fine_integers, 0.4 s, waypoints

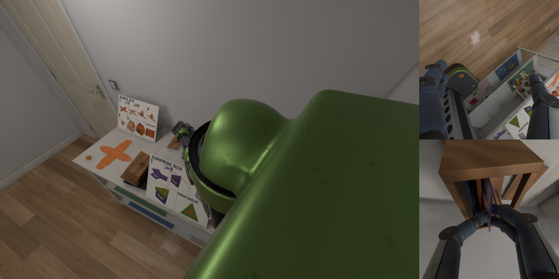R 505 -756 1002, 35 -44 -83, 89 42 15, 0, tips 0 -7 144, 12 6 146, -12 7 146. L 370 591 1026, 38 -33 -86, 70 -51 50, 126, tips 0 75 145, 12 -74 147, -12 -74 147. Base. Head -67 46. Camera 66 -74 1816, 28 -64 -72, -92 -40 0
50508,-75604,100245,14251,21364,-2371,0,0,-746,14387,1152,647,14551,-1151,653,14562,36992,59134,102585,23620,11775,2706,12610,0,7514,14545,1151,-7409,14653,-1152,-7409,14653,0,0,0,-11617,8012

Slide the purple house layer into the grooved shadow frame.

49996,-75680,101643,13942,21631,-2283,654,0,-1137,14402,1152,1194,14582,-1152,1202,14594,37009,59138,102577,23613,11773,2702,12610,0,7519,14542,1152,-7410,14652,-1151,-7410,14652,6,5,3,-11609,8012
